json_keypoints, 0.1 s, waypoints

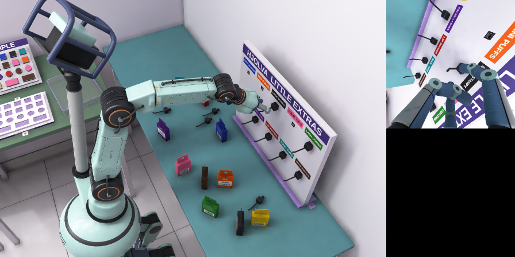R 583 -54 1186, 67 2 -74, 74 1 67, 41, tips 0 28 102, 25 14 147, -25 14 147. Base. Camera -35 -839 2231, 26 59 -76, 91 -42 -2
{"arm": {"points": [502.8, -55.8, 1274.9, 560.9, -54.1, 1165.7, 605.8, -53.2, 1206.4], "thumb": [0.0, 28.3, 102.5], "index": [24.7, 13.9, 146.9], "middle": [-24.7, 13.9, 147.1]}, "base": [0.0, 0.0, 0.000]}

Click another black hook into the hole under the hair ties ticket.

{"arm": {"points": [459.1, -101.5, 1252.0, 506.9, -97.5, 1138.0, 554.8, -93.4, 1174.0], "thumb": [0.0, 28.1, 102.6], "index": [24.6, 13.8, 146.9], "middle": [-24.9, 13.8, 147.5]}}
